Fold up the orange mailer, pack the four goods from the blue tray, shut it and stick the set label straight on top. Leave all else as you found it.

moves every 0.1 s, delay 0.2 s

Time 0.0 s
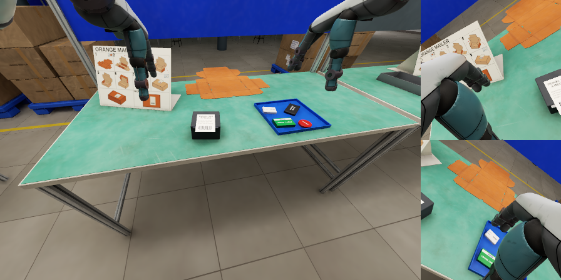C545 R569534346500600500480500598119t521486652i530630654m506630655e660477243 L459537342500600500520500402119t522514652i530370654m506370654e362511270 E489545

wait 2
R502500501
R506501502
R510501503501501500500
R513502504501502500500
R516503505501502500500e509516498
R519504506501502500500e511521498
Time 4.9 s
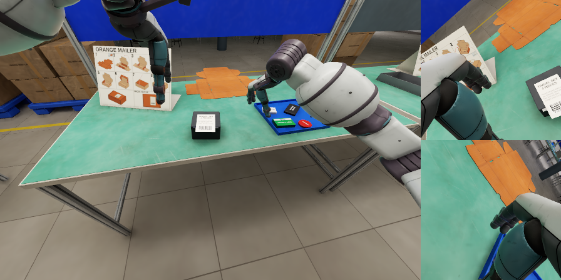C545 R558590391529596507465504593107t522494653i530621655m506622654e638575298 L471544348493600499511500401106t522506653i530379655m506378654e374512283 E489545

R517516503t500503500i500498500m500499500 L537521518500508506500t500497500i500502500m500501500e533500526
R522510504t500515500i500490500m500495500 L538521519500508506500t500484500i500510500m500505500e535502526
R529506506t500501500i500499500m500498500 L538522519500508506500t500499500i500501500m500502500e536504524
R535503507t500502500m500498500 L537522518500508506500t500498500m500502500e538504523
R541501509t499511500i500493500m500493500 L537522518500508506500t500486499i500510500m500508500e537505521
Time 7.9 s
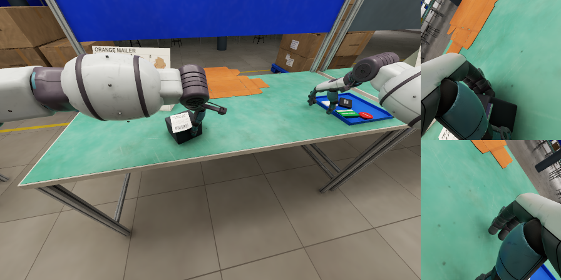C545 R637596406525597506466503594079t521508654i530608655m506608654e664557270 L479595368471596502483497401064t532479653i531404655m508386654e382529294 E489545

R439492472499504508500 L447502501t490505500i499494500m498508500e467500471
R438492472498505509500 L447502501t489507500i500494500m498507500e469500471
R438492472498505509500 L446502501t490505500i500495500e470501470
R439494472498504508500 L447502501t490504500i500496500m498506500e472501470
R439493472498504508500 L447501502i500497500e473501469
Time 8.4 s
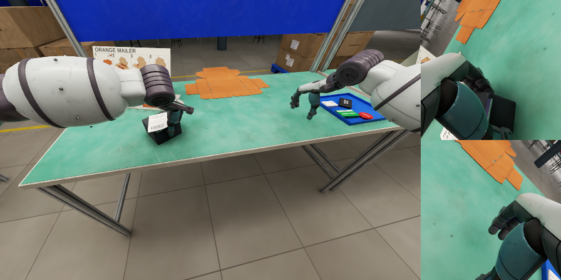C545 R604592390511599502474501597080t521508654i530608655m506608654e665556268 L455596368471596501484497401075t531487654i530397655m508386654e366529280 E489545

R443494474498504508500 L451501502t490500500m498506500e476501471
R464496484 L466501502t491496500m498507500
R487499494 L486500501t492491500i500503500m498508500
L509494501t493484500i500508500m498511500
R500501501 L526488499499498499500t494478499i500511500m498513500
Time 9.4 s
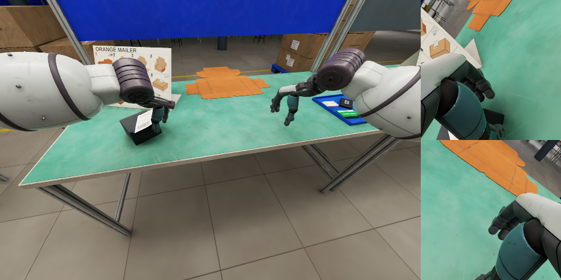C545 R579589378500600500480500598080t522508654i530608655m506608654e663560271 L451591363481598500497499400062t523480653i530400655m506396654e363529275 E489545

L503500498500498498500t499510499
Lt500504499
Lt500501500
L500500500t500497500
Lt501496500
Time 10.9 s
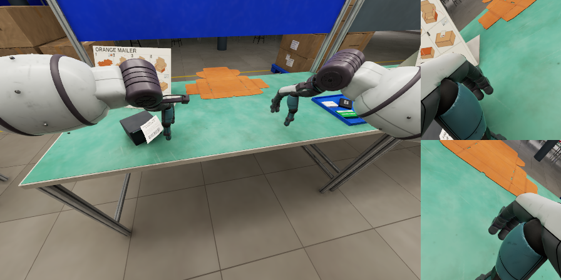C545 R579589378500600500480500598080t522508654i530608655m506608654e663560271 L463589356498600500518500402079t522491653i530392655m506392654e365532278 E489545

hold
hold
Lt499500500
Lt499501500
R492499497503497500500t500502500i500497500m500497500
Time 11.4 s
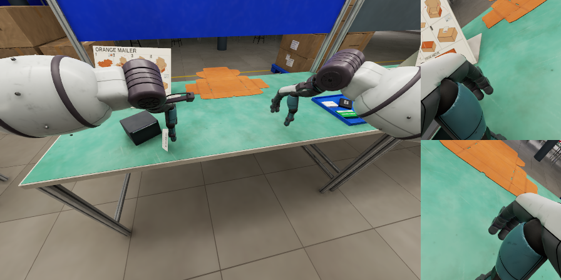C545 R579589378500600500480500598080t522508654i530608655m506608654e663560271 L464589355500600500520500402079t522491653i530392655m506392654e365533278 E489545

R472497489508488500500t500505500i500494500m500494500
R455496481513480499500t500509500i500491500m500490500
R449495478516478499500t500511500i500489500m500489500
R449495477516477499500t500510500i500489500m500489500 Lt500501500
R449496478515477500500t500509500i500489500m500489500
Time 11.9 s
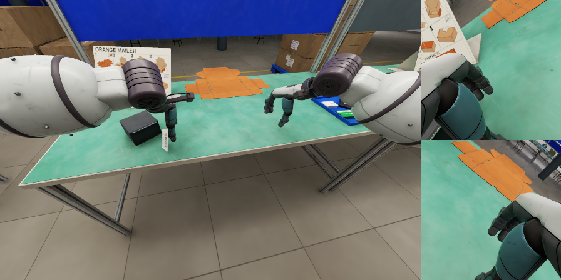C545 R566588373500599514460487591067t522514654i530601655m506601654e664561270 L464589355500600500520500402079t521492653i530392655m506392654e365533278 E489545

R449496479515477500500t500509500i500495500m500495500e497508502
R450496479515477500500t500509500i500495500m500495500 L500500500
R450496478515477500500t500501500m500499500
R450496478516477500500t500510498i500489498m500493499 Lt501500500
R451497479516477500500t500501500i500498500m500498500
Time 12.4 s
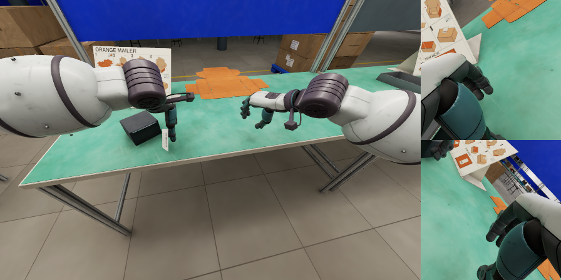C545 R539585363490591540428466560041t522527654i530589655m506589654e661567271 L464589355500600500520500402080t521493653i530392655m506392654e365533278 E489545

R452498478515477500500t500508498i500496499m500498499
R454499477514478500500t500498501i500504501m500501501
R456500476513479500500
R459502476512481499500
R462503476511483499500e487509515
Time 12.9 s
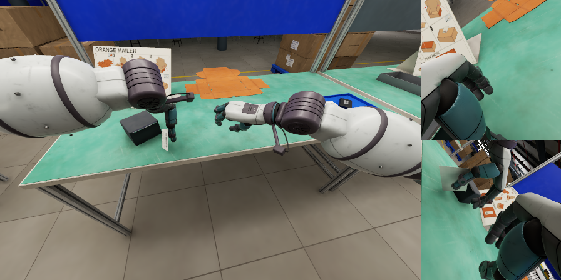C545 R512583351471578556411456515033t522532653i530584654m506586654e654576278 L464589355500600500520500402080t522493653i530392655m506392654e365533278 E489545

R464504475511484500500e487508514
R465504473510484500500
R465504473510484500500
R465504474510484500500
R466501477509487500500
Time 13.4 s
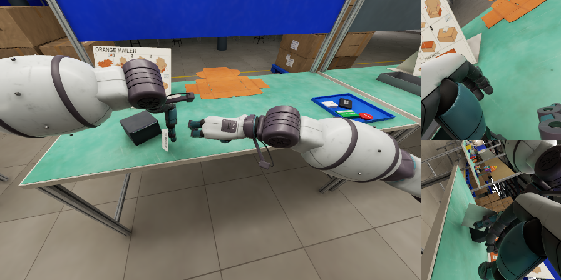C545 R491584337454566560412458478036t522530654i530586655m506586655e646581286 L464589355500600500520500402080t522493653i530392655m506392654e365533278 E489545

R470496483505492500500
R474492487 Lt499500500
R477489490500499500500
R481490493
R490494497
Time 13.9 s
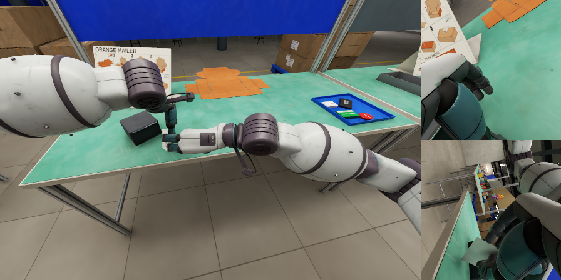C545 R475582327445559558417462460036t522530654i530586655m506586655e634588295 L464589355500600500520500402080t521492653i530392655m506392654e365533278 E489545

R497498499 Lt500499500
hold
hold
hold
hold
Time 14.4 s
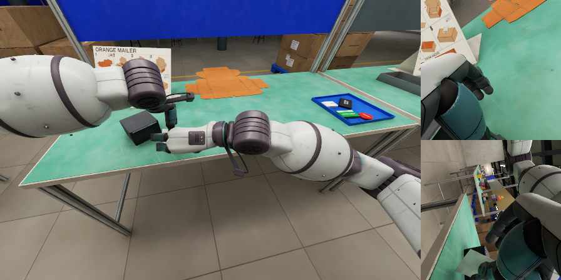C545 R471580326444559558417462460036t522530654i530586655m506586655e630590298 L464589355500600500520500402079t521492653i530392655m506392654e365533278 E489545

hold
hold
R497502503 Lt501500500
R494505505
R493506506501499500500
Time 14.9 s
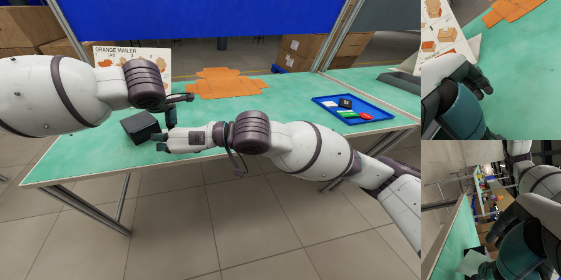C545 R471580326444559558417462460036t522530654i530586655m506586655e630590298 L464589355500600500520500402079t521492653i530392655m506392654e365533278 E489545

R493506506
R494505506
R494506506501500501500
R493506506
R493505506 Lt500501500
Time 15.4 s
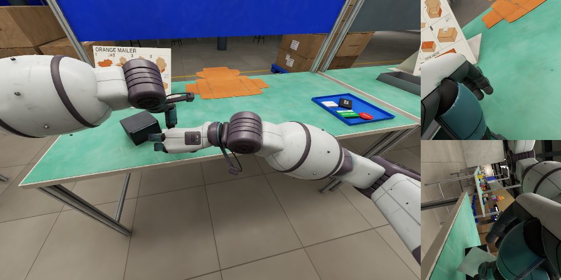C545 R467583329444559558417462459036t522530654i530586655m506586655e627592299 L464589355500600500520500402079t522492653i530392655m506392654e365533278 E489545

R496503504
hold
Lt499500500
hold
hold
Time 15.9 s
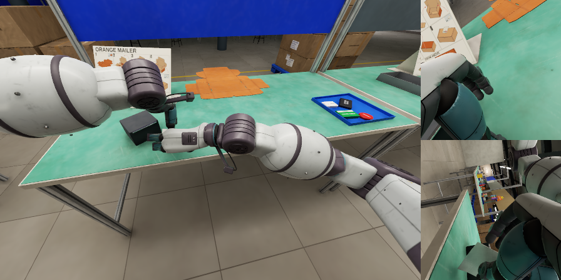C545 R465585331443558559418462458036t522530654i530586655m506586655e625593300 L464589355500600500520500402080t522492653i530392655m506392654e365533278 E489545

Rt500505500i500497500m500496500
Rt500507500i500495500m500494500
Ri500495500
Rt500506500i500495500m500494500
Rt500505500i500495500m500494500
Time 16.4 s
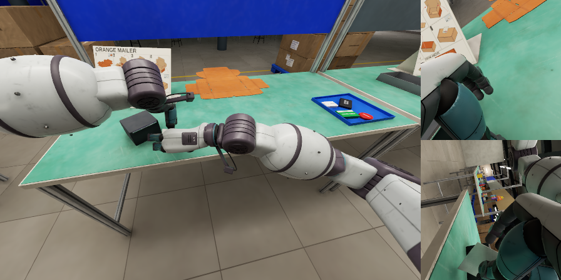C545 R465585331443558559418462458028t522534654i530583655m506582655e625593300 L464589355500600500520500402080t521492653i530392655m506392654e365533278 E489545

Rt500505500i500495500m500494500
Rt499505500i500495500m500494500
Rt499505500i500495500m500494500 Lt501500500
Rt500505500i500494500m500494500
Rt500506500i500494500m500494500
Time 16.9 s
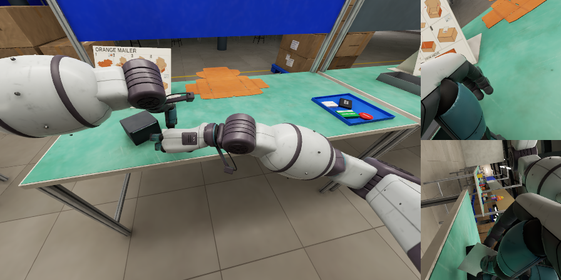C545 R465585331443558559418462458012t522542654i530576655m506574655e625593300 L464589355500600500520500402080t521492653i530392655m506392654e365533278 E489545

Rt500506500i500494500m500494500
Rt500506499i500494499m500495499
Rt500503499i500498499m500498499
Rt501507497i500496498m500497498
Rt501511496i500493497m500496498
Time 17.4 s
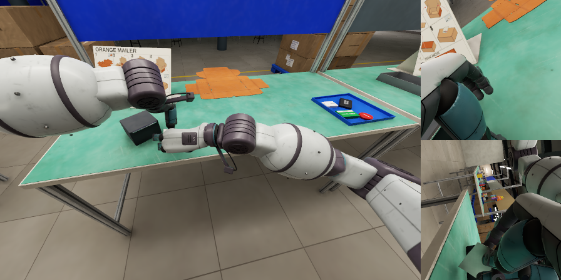C545 R465585331443558559418462458000t521549654i530568655m506566655e625593300 L464589355500600500520500402080t522492653i530392655m506392654e365533278 E489545

Rt501512496i500492497 Lt500500499
hold
L501500501t499500500
L503499503
L504498505
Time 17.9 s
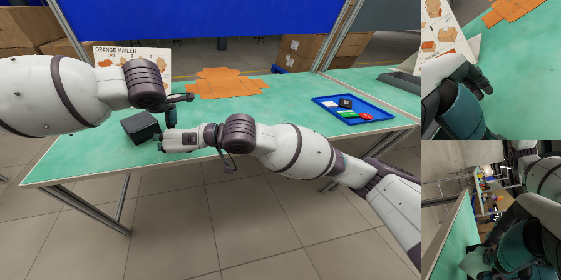C545 R465585331443558559418462458000t521550653i530567654m506565654e625593300 L464589355500600500520500402079t522492653i530392655m506392654e365533278 E489545

Rm501496498 L504497506
Rt503508497i499494498 L504497505
Rt502506498i499496499m500497499 L505498505
L505494507e505493505
Rm500498499 L505484512e508488507
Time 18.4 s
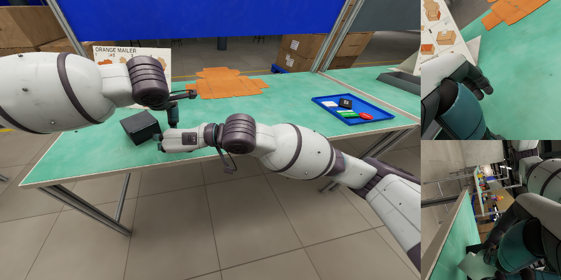C545 R465585331443558559418462458000t521551652i530567654m506565654e625593300 L466588358500600500520500402080t521492653i530392655m506392654e367532281 E489545

Ri500495498 L505472515e508484507
L502466515e508483506
L499463514e505482503
L496460514e505482502
L495464512e504484501
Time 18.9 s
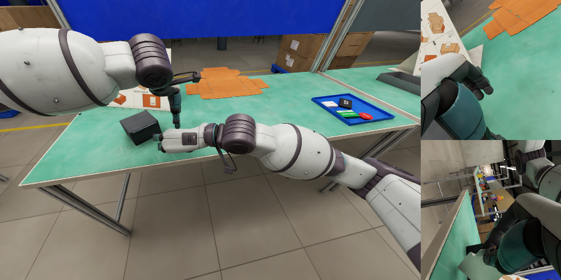C545 R465585331443558559418462458000t521551653i530567654m506564654e625594300 L468576365500600500520500402080t521492653i530392655m506392654e371524284 E489545

L497480506
R500500500
hold
hold
hold
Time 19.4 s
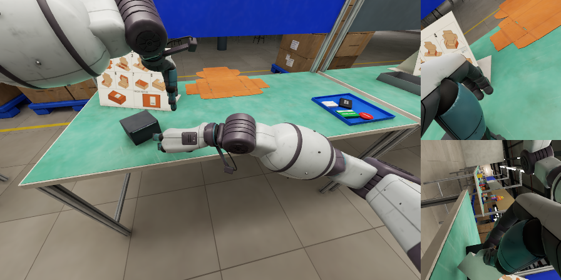C545 R465585331443558559418462458000t521551653i530567654m506564654e625593300 L466564368500600500520500402080t521492653i530392655m506392654e372520284 E489545

L478496503t500499500i500501500m500501500
Rt503507499 L455491505t500495500i500504500m500504500e476499475
L443489503t500492500i500508500m500508500e470499467
R499499499 L445490499500502499500t500489500i500510500m500510500e471501466
R500494500499502502500 L455495494500509499500t500488500i500511500m500511500
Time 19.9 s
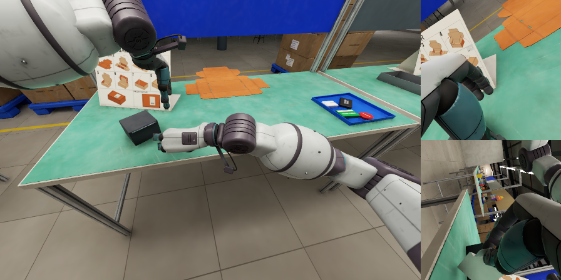C545 R465585331443558559418461458000t521551653i530567654m506564654e625593299 L454562370500600500520500402075t521490653i530394655m506394654e364520275 E489545

R500487502497504505500 L464498489501517499500t500490500i500511500m500511500
R499483503495505508500 L468498485501522499500t500491500i500511500m500512500
R498484502494506509500 L468500481500522498500t500491500i500511500m500511500
R495484503493508512500t503508497i500494498m500497499 L468500479500522498500t500491500i500505500m500504500e477511459
R493484504492509514500t503509496i500493497m500497498 L469501479500522498500t500497500i500504500m500503500e480507460
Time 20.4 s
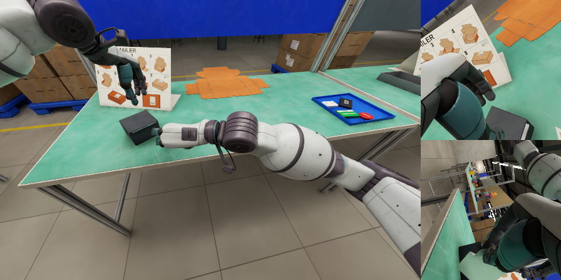C545 R465579332442556559419453466000t521551653i530567654m506565654e622599297 L432560364501600500494500400043t521475653i530411655m506412654e349525254 E489545

R492485504491510515500t503510496m500496498 L469501480500522498500t500497500
R492485504491511516500i499492497 L469501479500522498500i500503500
R492486505491511516500i499493498 L468501479500523498500t501490498i500508498m500504499
R491486505490511516500 L471501481500521498500t500499500i500501500m499500500
R490488506490511516500 L482501489499513498500i500498500
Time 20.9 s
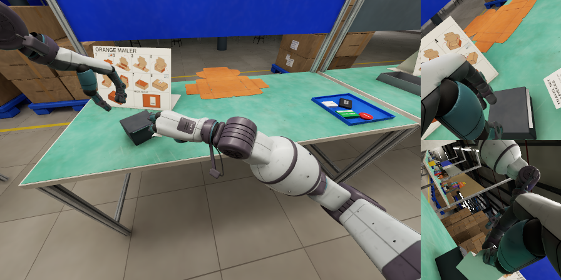C545 R461570334438551560431429489000t522551653i530566654m506564654e605623286 L416560353504600500455502411031t521468653i530417655m506416654e340531235 E489545

R488489509491512516500 L494501496499505499500m500499501
R482491515491512515500
R475492520490512515500e424528472
R469494523490511515500e430518479
R469495522492510514500e438511482
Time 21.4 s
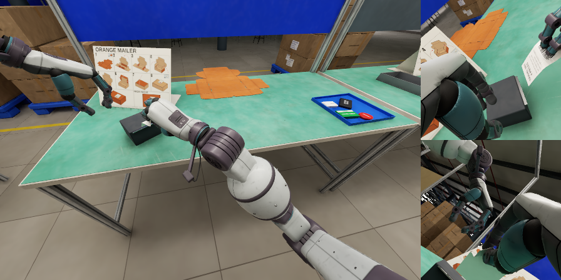C545 R453564340436545563454413516000t522551653i530566654m506564654e571644269 L409560349506600499441503419030t521468653i530417654m506417655e339532232 E489545

R480498513495507509500e461506487
R493499504e485503493
Rt502509498m501498500e497501497
Rt502507498i500495498 L501499500
R498501500501500500500
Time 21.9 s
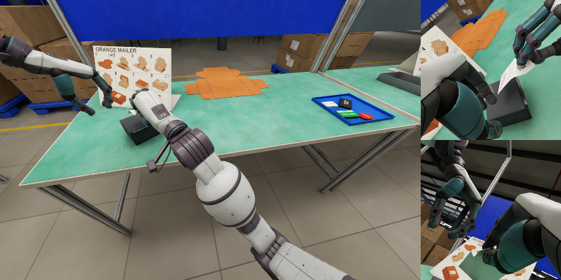C545 R444562347437541566472409530000t522551653i530566654m506564654e554647265 L409561349506600499441503419030t521468653i530417654m506417655e339532232 E489545

R495506504505496496500m500498499e527491523
R492510507508491492500e549479543
R492513510509489490500e553472548
R492513510509489491500t502509497i499493498
R495516507507492493500t502510496m500497498
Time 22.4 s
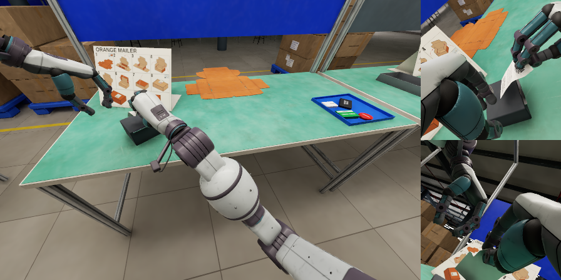C545 R441565349435541564463409520000t522551653i530566654m506564654e569640278 L410560349506600499441503419030t521468653i530417654m506417655e339532232 E489545

R498517503505494496500t502511496i499492497 L502501502
R500517499t502509497i500494497m500498499 L516507513e506499518
R503515498t502508498i500495498 L531514526e511499532
R505514497t502507498 L538519530e514500537
R505513497 L535521527
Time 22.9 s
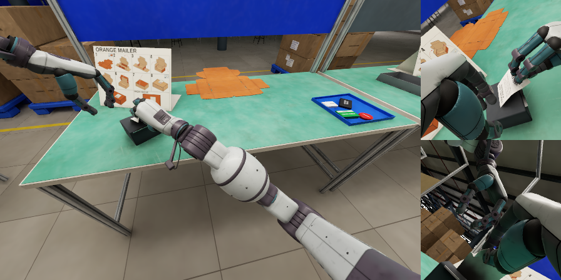C545 R439573351432540561454412506000t522551653i530566654m506563654e581635283 L414562353506600499441503419030t521468653i530417654m506417655e342532239 E489545

R503513495 L529522519
R503512495 L522521511
R502508497501500500500 L512513506
hold
L500500500
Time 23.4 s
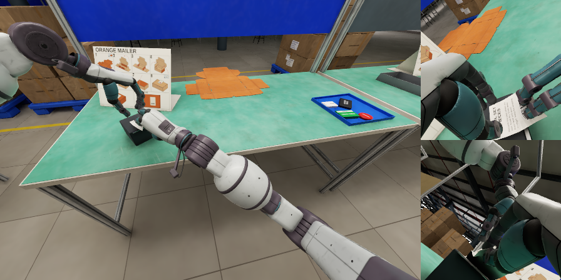C545 R441580349432540561454412507000t522551653i530566654m506564654e584637277 L430574363505600498441502419030t521468653i530417654m506417655e347535252 E489545

hold
hold
L500503499
L500506498
L500509499
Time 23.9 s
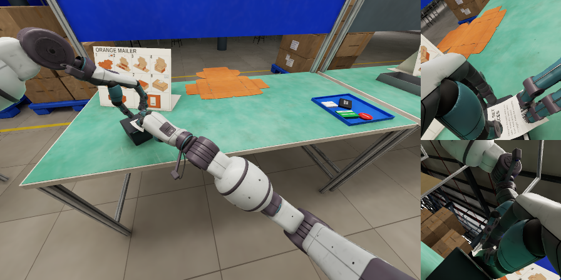C545 R441580349432540561454411506000t522551653i530566654m506564654e584637278 L430574364506600499441503419030t521468653i530417654m506417655e347535251 E489545

L500510500
L500511500
L500511500
L500511500
L500510500
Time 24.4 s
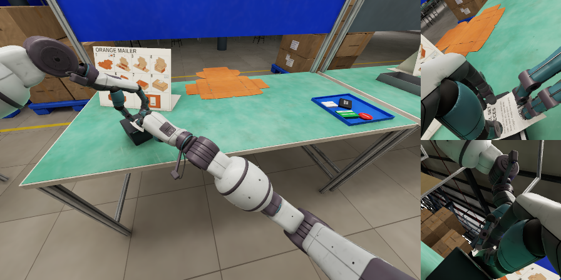C545 R441580349432540561454411506000t522551653i530566654m506564654e584637278 L430579363506600499441502419030t521468653i530417654m506417655e347538251 E489545

L500506500
hold
hold
L500504500
L500507500e499499499
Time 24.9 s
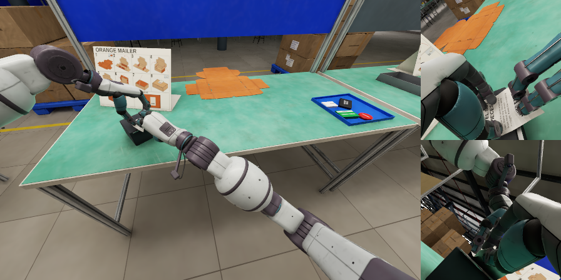C545 R441580349432540561454411506000t522551653i530566654m506564654e584637278 L430582363506600499441503419030t521468653i530417654m506417655e347539251 E489545

hold
Rt501508497i500494498m500499499
Rt501509497m500498499
Rt501510497i499493497
Rt501508498i499494498
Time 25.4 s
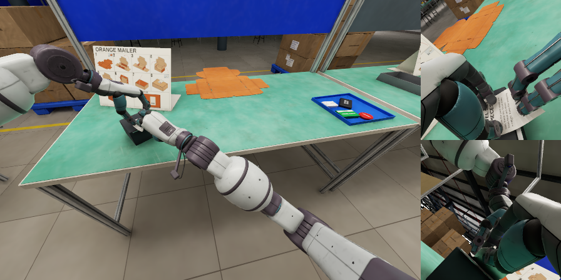C545 R441580349432540561454411506000t522550653i530566654m506564654e584637278 L430582363505600499441502419030t521467653i530417654m506417655e347537251 E489545

Rt500503499i500498499m500499499 L500506500
Rt501500500i501500500m500501500
Rt501499500i500501500
Rt500499500m500502500
Ri500502500
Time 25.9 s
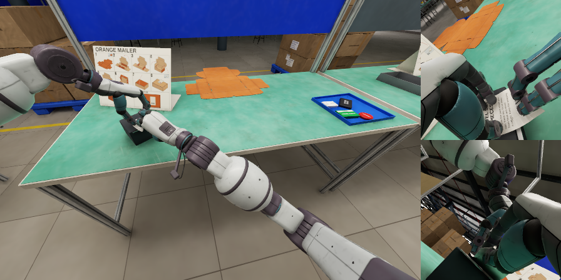C545 R441580349432540561454411506000t522549653i530566654m506564654e584637278 L430582363505600499441502419030t521467653i530417654m506417655e347538251 E489545

Rt500498499i500504500m500504500
Rt499494499i500507500m500509500
Rt499489498i500510500m500512500
Rt498486498i500511500m500513500
R501500500t498485499i500510501m500510501
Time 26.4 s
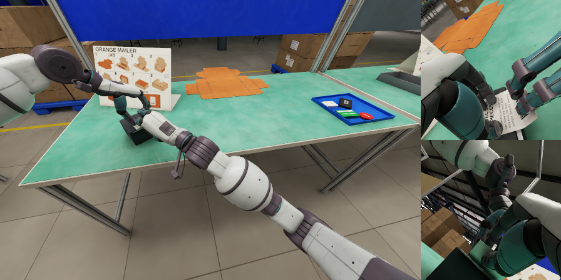C545 R441580349432540561454411506008t523543653i530572654m506571654e584637278 L430582363505600499441502419030t521467653i530417654m506417655e347538251 E489545

Rt498488499i500506500
hold
Rt496496500m500501500
Rt496499500 Lt499501501
Rt496501501
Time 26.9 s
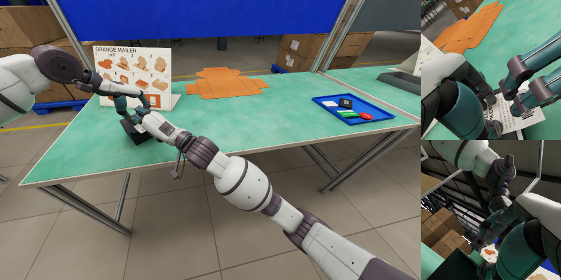C545 R441580349431539561454411506036t523526652i530583654m506583655e583637278 L430583363505600499441502419030t522467653i530417654m506417655e347538251 E489545

Rt495502501
Rt496503501
Rt496503500
Rt496503500
R503501500
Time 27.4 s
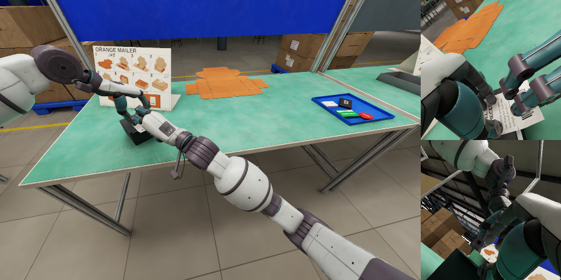C545 R441580348431539561454411506033t521529653i530583654m506583655e583637278 L430582363505600499441502419029t521467654i530417654m506417655e347538251 E489545

R504501498 Lt499502500
R505500496t497501500
R506499495t498502499
R507499495
R508499494t499503499 Lt498502500
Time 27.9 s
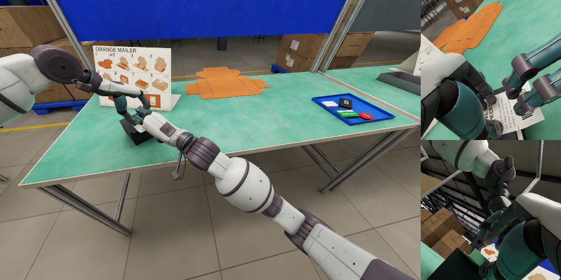C545 R442580347431539561454411506032t520530654i530583654m506583655e585637277 L430582363505600499441502419030t522467653i530417654m506417655e347537251 E489545

R508498492t499503499
R509497491 Lt497502500
R509497491t499503498
R509498491t500502499 Lm500499500
R505501495t502500500 Lt497501500
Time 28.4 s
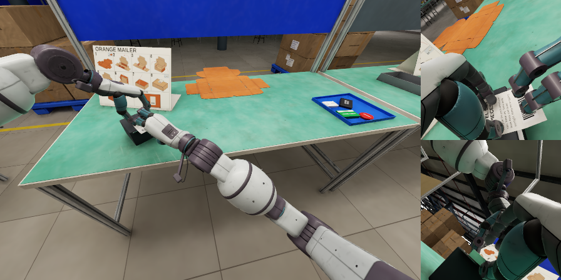C545 R445580345431539561455411505030t520533653i530583654m506583655e588638274 L430583363506600499441502419030t523468653i530417654m506417655e347538251 E489545

R503501496t502499501
R506500494
R509500491
R510499489 L499504500500500500500
R510498490
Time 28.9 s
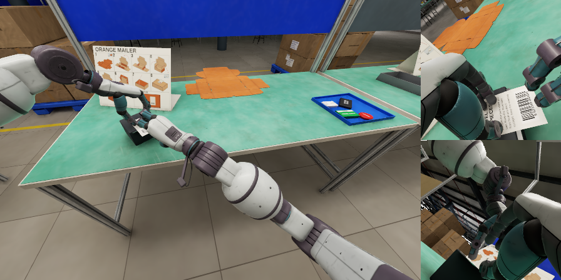C545 R449579341432540561454411506030t521533653i530583654m506583655e591638272 L430583363505600499441502419030t521467653i530417654m506416655e347538251 E489545

R506499494
Lm500501500
hold
hold
hold
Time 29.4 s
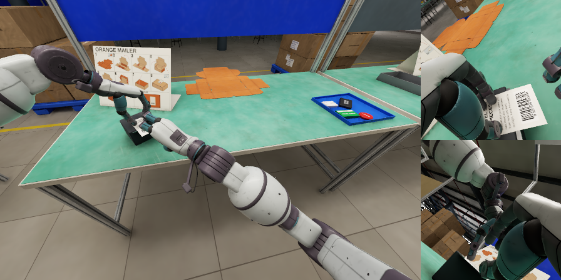C545 R452579338432540561454411506030t521533653i530583654m506583655e593639270 L430583363505600498441502419030t521467653i530417654m506417655e346538251 E489545

hold
R520495503491506496500t500497500i500504500m500504500 L499497501t499506500i500496500m500496500
R541490507482511492500t500493500i500507500m500507500 L499489500t499511500i500493500m500492500
R550490512479514491500t500493500i500507500m500507500e512488513 L502479499t501509500i500493500
R551494519479515491500 L505474499t502504500
R551497525478515491500 L509471500500497500500t502499500
R551499528478514491500 L513472500499493501500
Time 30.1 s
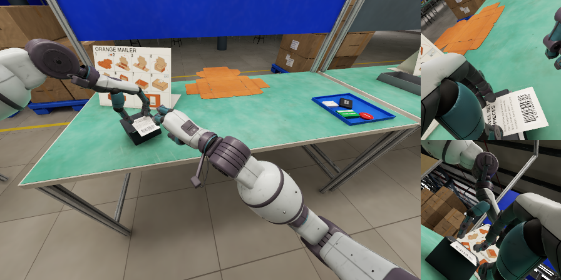C545 R469577342446561559448421534043t521527653i530590654m505590655e598635274 L430577363506600499441502419046t520477653i530410655m506410655e347535251 E489545

R552500529479514490500 L516482501498486502500e506482510
R552500529479515490500 L517493502497478502500
R552499529478515490500 L517500502496475502500
R551500529478515490500 L518503503496474503500
R551501530479514490500 L518503504496474503500
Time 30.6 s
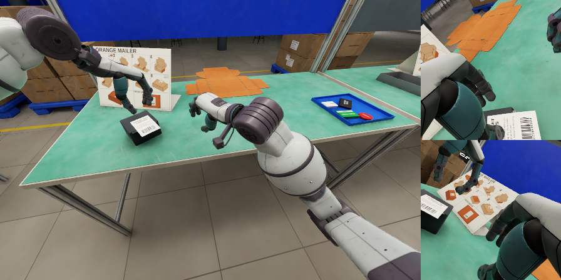C545 R497578356472587540452451573045t521526653i530591654m505590655e604621289 L438568363504600496464498407045t521475653i530409655m506409655e350528258 E489545

R551501531479514490500 L519504504496474503500e519487527
R551500534480514491500e509467527 L519503503496474503500e522485529
R551500536481513491500e526453523 L518502503497476503500e523487528
R551499540483511492500e543437519 L511501502498485503500
R550499539486510493500e540440514 L504502500499494502500
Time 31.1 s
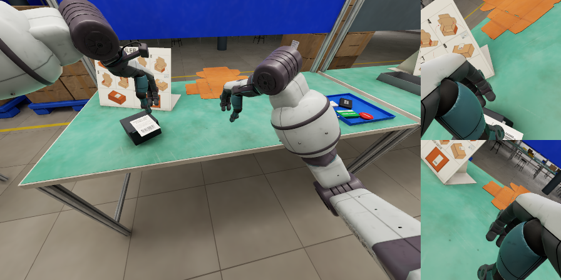C545 R526579371494600507469491595045t521526653i530591654m505591655e612602302 L447569365503599490511490401045t522475653i530409655m506409655e361521271 E489545

R531499525492506496500e521466507
R510499509e506489502
hold
hold
L501499500
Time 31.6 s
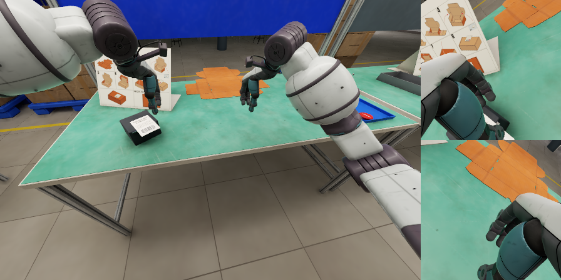C545 R543579384502599489480511597045t521526653i530591654m505591655e622586306 L449569365502599490521489403045t522475653i530409655m506409655e362521273 E489545

R500497500e498499500 L501495500e500510501
R499489500e495494500 L500489500e501517503
R499482500e494488499 L499483500e503516503
R499476499e493483499 L499476500e505511503
R500472499e493480500 L500472500501500500500e506507503
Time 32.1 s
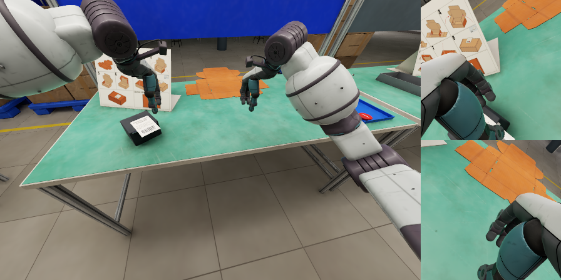C545 R542578384502600490480510597045t521526653i530591654m505591655e621586307 L449568366502599490521489403045t522475653i530409655m506409655e363528275 E489545

R500472500e494479501 L500473500e506502503
R500478500500501500500e496481499 L500479500e506498502
R500480500e497482499 L500480500e506495502
R500481501e497482499 L500480501e505494502
R500481500e497483499 L500481500e506494502
